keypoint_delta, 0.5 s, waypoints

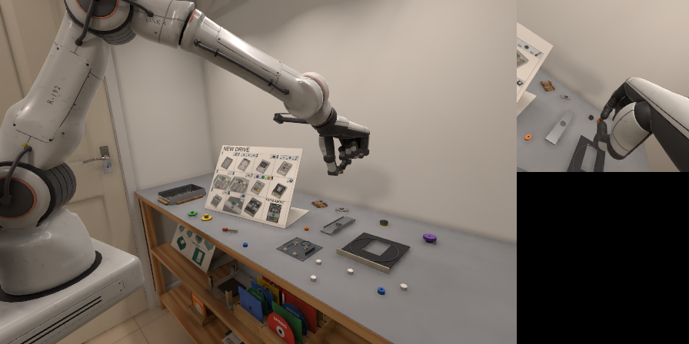R 236 197 751, 18 97 14, 71 -23 66, 0, tips 25 51 154, 26 79 156, 9 63 94, -14 59 84, -31 58 76. Base. Camera 419, -2 23 97, 100 7 0

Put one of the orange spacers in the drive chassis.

R342472599497500504494500506t500502499i501498499m500500501r501501500l501500501
